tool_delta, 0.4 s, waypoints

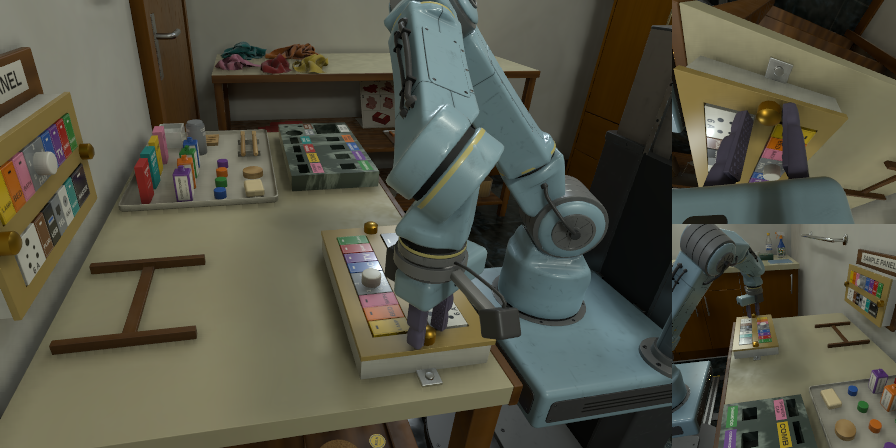R 96 335 366, 1 100 0, -74 1 -68, 31. Camera 388, 1 48 87, 100 -2 0

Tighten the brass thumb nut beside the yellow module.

R500500485500500500500
